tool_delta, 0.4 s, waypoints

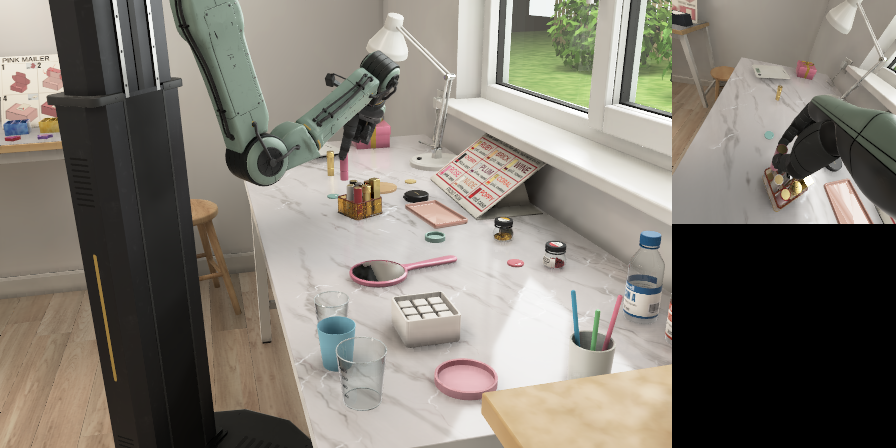R 9 394 1604, -35 93 7, 17 -1 99, 4, tips 20 40 148, 21 72 150, 8 54 76, -14 51 68. Base. Camera 553, -1 34 94, 100 3 0

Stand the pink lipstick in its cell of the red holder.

R486500536500500500496t502519494i503481493m500500500r500500500 B500500500
